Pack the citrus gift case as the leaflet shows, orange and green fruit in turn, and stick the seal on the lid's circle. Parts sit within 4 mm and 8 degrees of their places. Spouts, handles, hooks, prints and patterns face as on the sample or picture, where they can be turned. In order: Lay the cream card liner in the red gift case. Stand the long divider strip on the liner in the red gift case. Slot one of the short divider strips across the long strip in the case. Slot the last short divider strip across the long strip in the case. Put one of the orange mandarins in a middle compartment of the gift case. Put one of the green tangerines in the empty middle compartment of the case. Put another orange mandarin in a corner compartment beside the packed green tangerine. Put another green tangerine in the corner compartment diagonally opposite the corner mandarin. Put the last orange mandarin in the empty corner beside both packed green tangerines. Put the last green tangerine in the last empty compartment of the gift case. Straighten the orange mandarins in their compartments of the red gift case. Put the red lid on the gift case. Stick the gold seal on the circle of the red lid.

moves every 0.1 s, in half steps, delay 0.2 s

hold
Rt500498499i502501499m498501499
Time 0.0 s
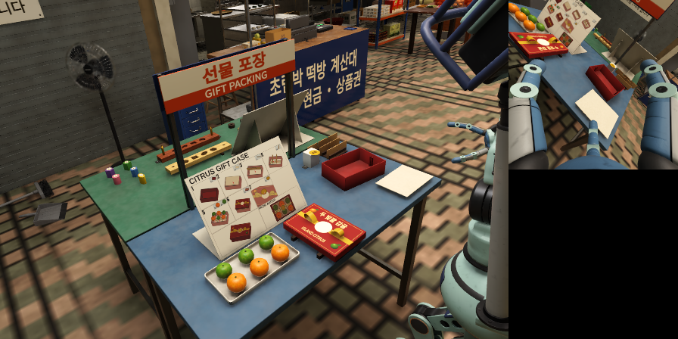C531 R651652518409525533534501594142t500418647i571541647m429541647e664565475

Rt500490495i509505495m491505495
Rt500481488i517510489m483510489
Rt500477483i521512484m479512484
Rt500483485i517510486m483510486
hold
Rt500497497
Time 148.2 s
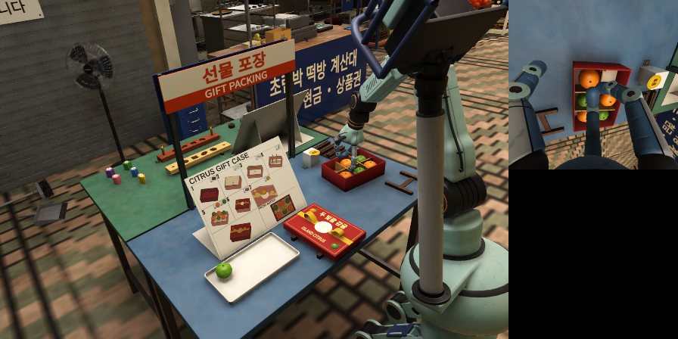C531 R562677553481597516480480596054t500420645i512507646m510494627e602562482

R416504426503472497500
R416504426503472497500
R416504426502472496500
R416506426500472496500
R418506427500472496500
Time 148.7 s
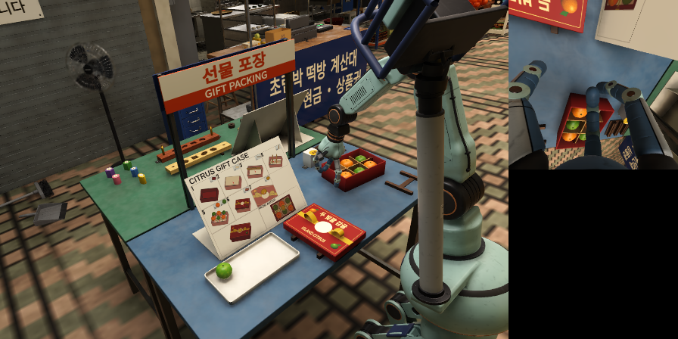C531 R542678534481597515457478588054t500420645i512507646m510494627e598561477

R418504427502472496500
R416504426500472496500
R418506427497472497500
R418506427497472497500
R418504427498472495500
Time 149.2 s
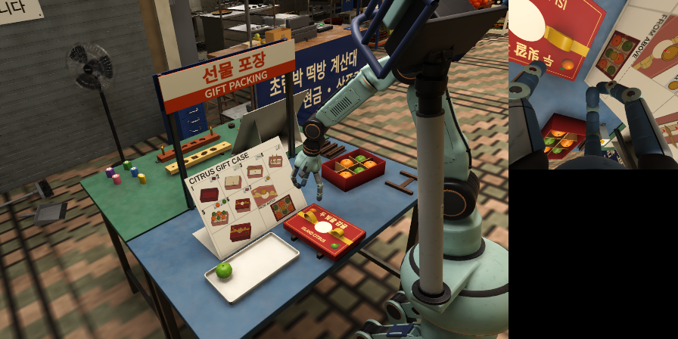C531 R517680512483598510433481571054t500420645i512507646m510494627e589564477

R419504430496470494500
R419506430496470494500
R418506427494472493500
R416506426493472495500
R417506429493472495500
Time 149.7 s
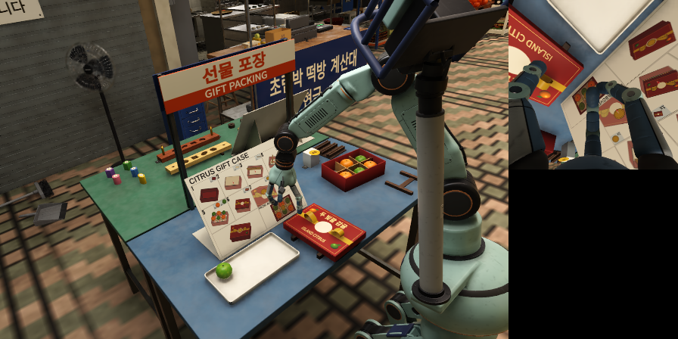C531 R497681494487599504416486553054t500420645i512507646m510494627e573571475

R418506427492470494500
R419506428491472496500
R419506430491472496500
R419504430491472496500
R419506430491472496500
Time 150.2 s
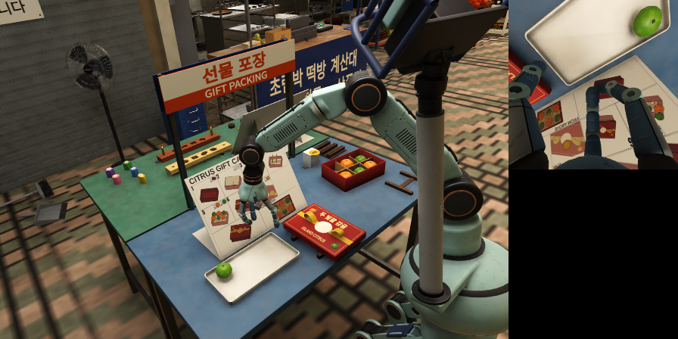C531 R472683472494600493404496526054t500420645i512507646m510494627e555584470

R420506430492472499500
R427508435492474499500
R433512442492476499500
R447530455494482500500
R465546470495490502500
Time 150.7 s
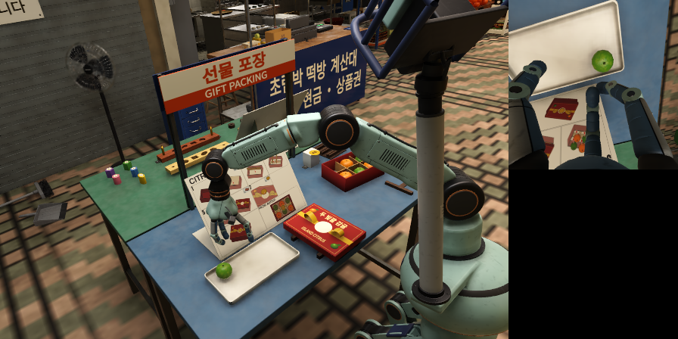C531 R452685453500599485400500501054t500420645i512507646m510494627e537606462

R480544485497494503500
R492532494
R498518499
hold
hold
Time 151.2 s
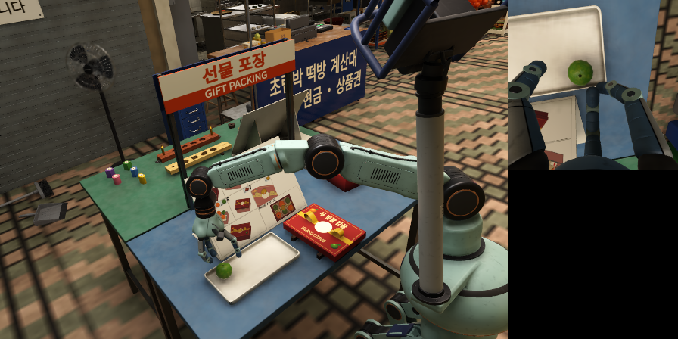C531 R447694448500598483400500495054t500420645i512507646m510494627e532617460

hold
Rt500503500i497498500
Rt500505501
Rt500506502i497498500
Rt500506502i498499500
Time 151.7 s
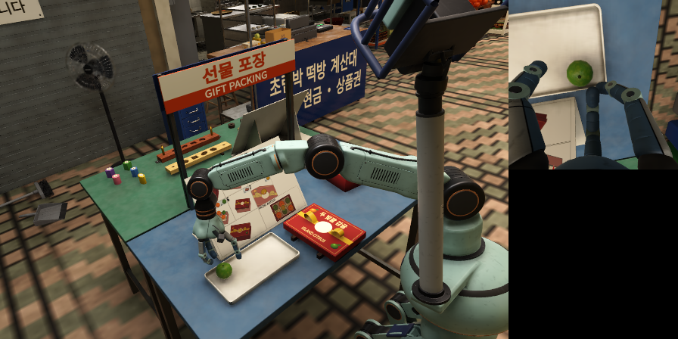C531 R447694449500598483400499495051t500422645i510506647m510494627e532617460

Rt500505501
hold
Rt500504500
Rt500505500
Rt500506500
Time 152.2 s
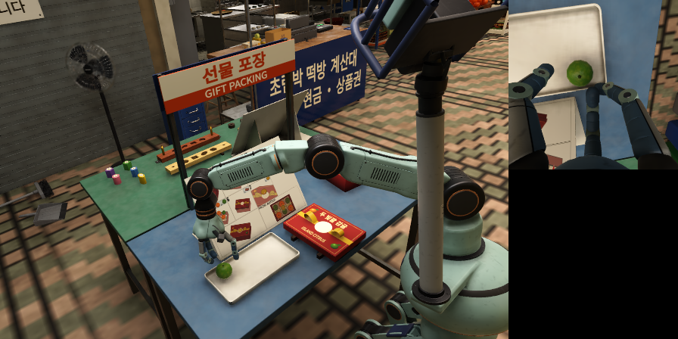C531 R447694449500598483400499495044t500431647i509505646m510494627e532617460

hold
Rt500502500
hold
R500502500
R497512501
R497522501
R497530501
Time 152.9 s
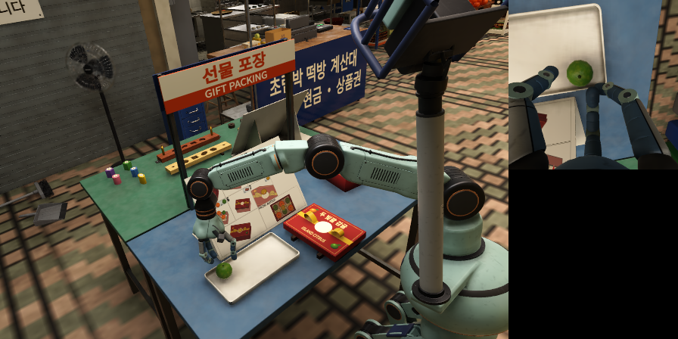C531 R447694449500598483400499495041t500435647i509505646m510494627e532617460

R497534501
R499534502
R502528501
R506520500
R510512502
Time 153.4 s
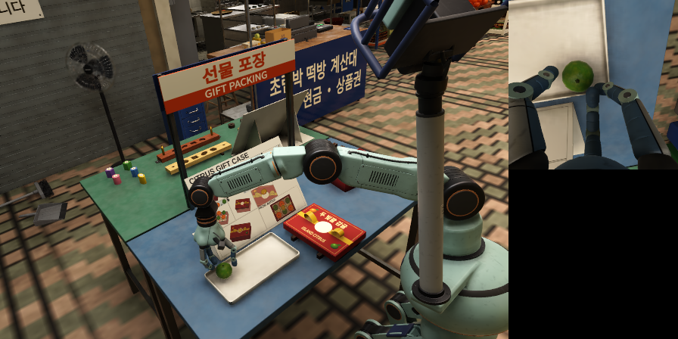C531 R446703449500598483400499495041t500435647i509505646m510494627e531621460

R508504501
hold
R500500500
hold
Rt500510501
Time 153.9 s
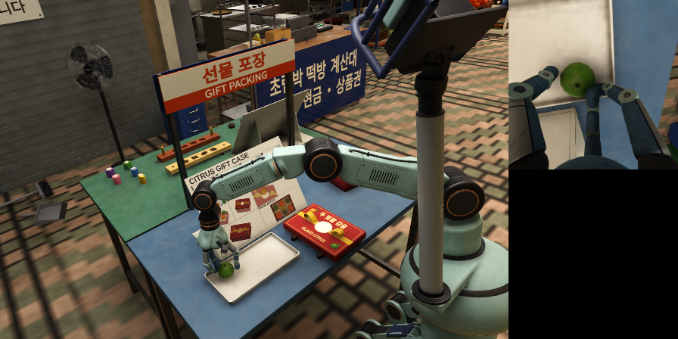C531 R448705449500598483400499495041t500435647i509505647m510494627e531619460

Rt500512501
Rt500512501
Rt500512500
Rt500512500i500497500
Rt500512500i500495499m501501500
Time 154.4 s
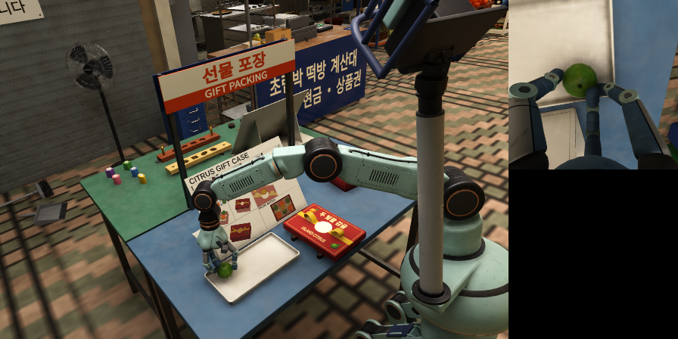C531 R448705449500598483400499495036t500445648i509507647m510494627e531619460

Rt500512499i499492498
Ri497491497
Ri496491496m499498501
hold
hold
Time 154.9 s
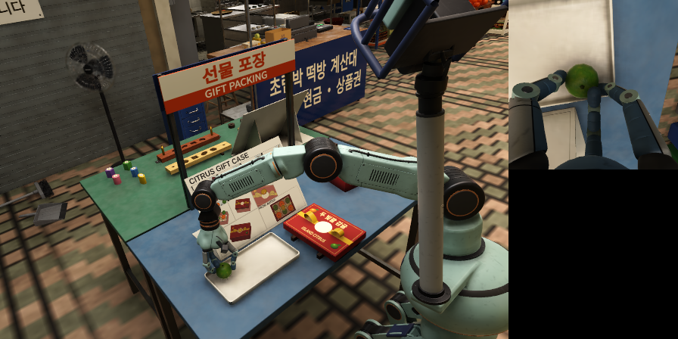C531 R448705449500598483400499495034t500449648i509508648m511495627e531619460

R500482500m499499500
R500460500m498499501
R502430501m497499501
R504412506i498493498m496498501
R522416524505494504500
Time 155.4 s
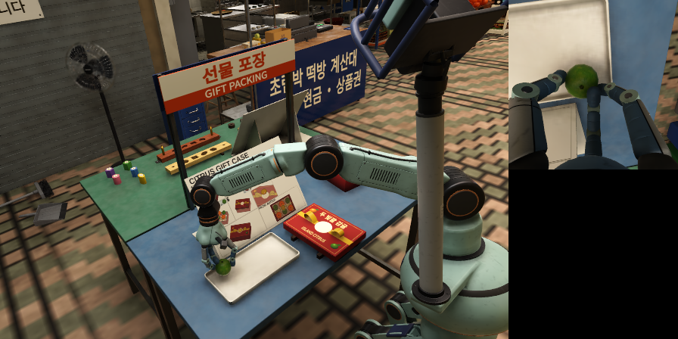C531 R448694449500598483400499495034t500448648i509508647m510494626e533616460

R543436544507488509500
R558456559511486511500
R565472568513484512500
R570480572514482514500
R575482576514482512500
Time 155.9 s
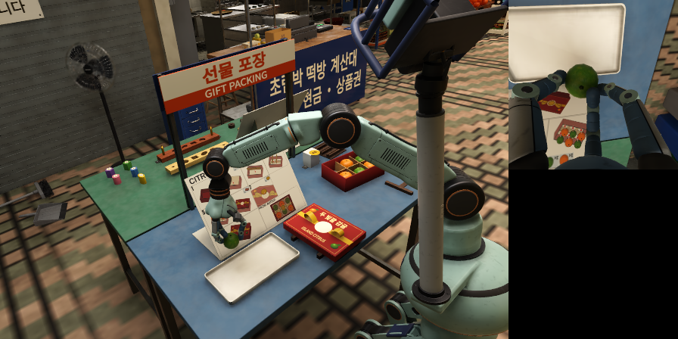C531 R460681462493599490402491485033t500448648i509508647m510494626e547592466

R578482580516482513500
R576484577517482511500
R576486577516480509500
R576488579516480509500
R576490579515482506500
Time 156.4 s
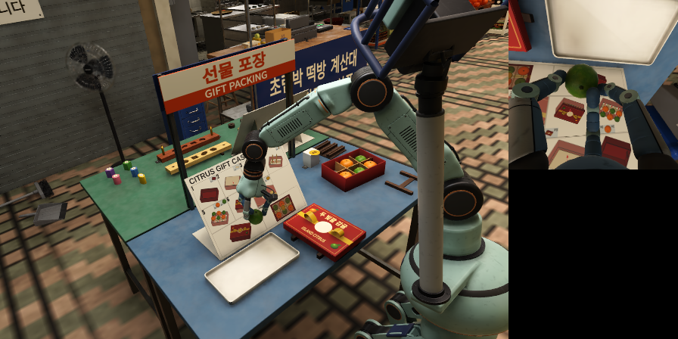C531 R480677484481598501408482465034t500448648i509508647m510494626e567574472

R578494578514482503500
R578498578514482502500
R578500578513482499500
R576502577512482496500
R575506576511482494500
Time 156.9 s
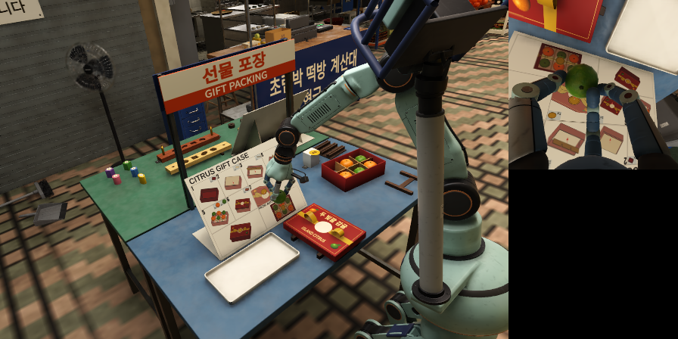C531 R501676505475596510417484447034t500448648i509508647m510494626e584565476

R576512577510482491500
R576514577508482490500
R576514577505482487500
R576514579504482484500
R572514582502480486500
